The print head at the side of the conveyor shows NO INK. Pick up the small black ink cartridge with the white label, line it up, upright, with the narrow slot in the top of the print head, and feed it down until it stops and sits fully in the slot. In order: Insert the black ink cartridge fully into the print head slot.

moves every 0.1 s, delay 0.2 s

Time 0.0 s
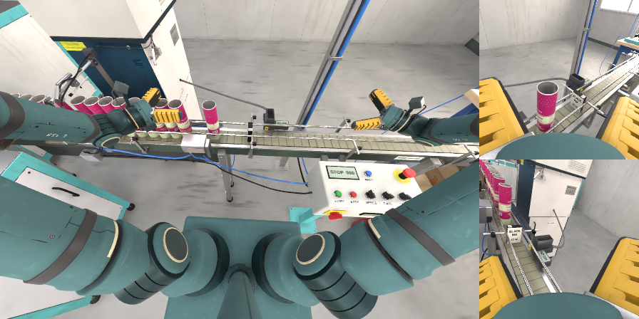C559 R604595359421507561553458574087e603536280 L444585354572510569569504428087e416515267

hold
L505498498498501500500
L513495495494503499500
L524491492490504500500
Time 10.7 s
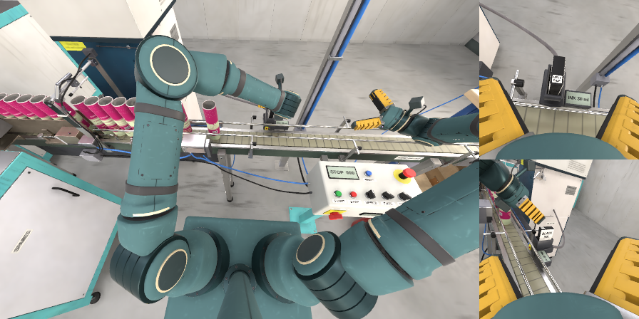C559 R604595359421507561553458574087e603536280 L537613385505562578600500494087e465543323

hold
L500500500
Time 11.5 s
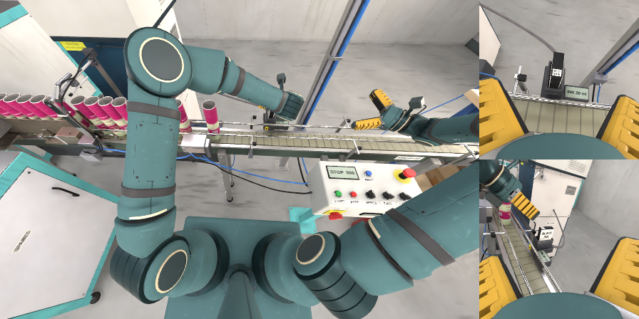C559 R604595359421507561553458574087e603536280 L537610382505562578600500494087e464540320

hold
hold
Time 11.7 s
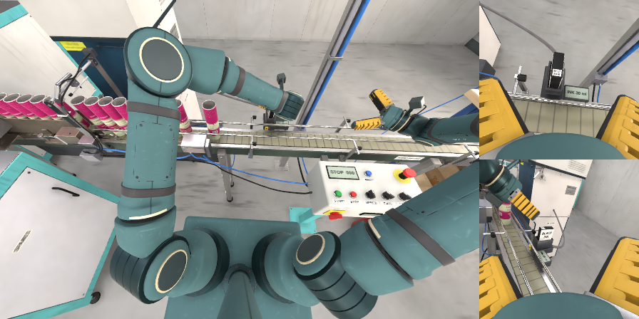C559 R604595359421507561553458574087e603536280 L537610382505562578600500494087e464540320

hold
hold
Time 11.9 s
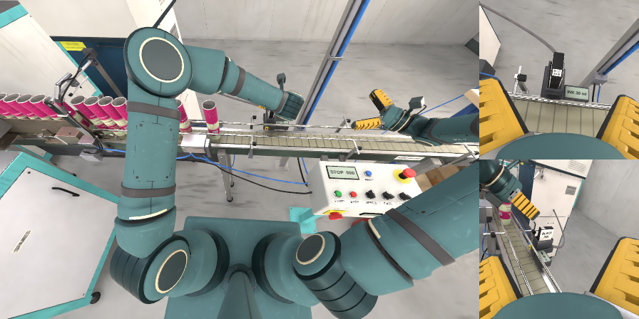C559 R604595359421507561553458574087e603536280 L537610382505562578600500494087e464540320

hold
hold
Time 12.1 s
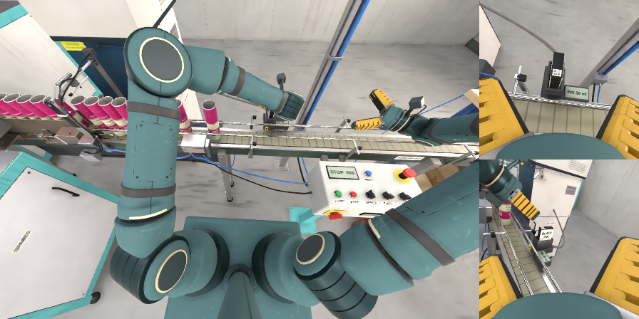C559 R604595359421507561553458574087e603536280 L537610382505562578600500494087e464540320

hold
hold
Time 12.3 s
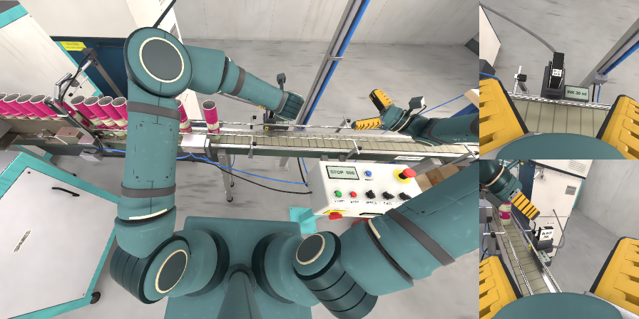C559 R604595359421507561553458574087e603536280 L537610382505562578600500494087e464540320

done
